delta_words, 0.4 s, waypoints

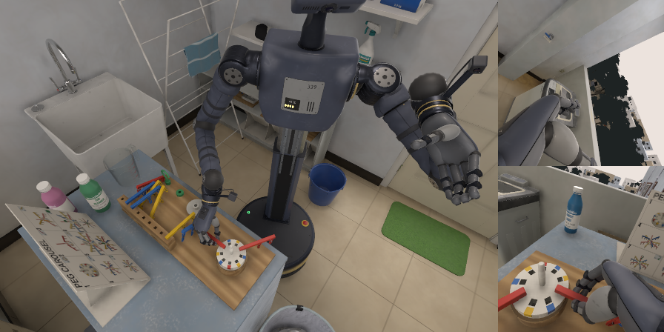R -104 915 434, 29 93 -23, -60 -1 -80, 7, tips 15 36 124, 23 57 125, 6 57 125, -10 43 56, -22 42 51. L 340 346 298, -68 -4 -73, -68 -34 65, 96, tips 15 12 123, 21 -106 124, 4 -106 125, -13 -107 122, -28 -104 102. Base. Camera 1003, 2 76 65, 100 -2 0

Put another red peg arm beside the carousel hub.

R up 1 tipright 1 open 7t500496500i500504500m500504500r500500500l501500500 L right 0 B500500500
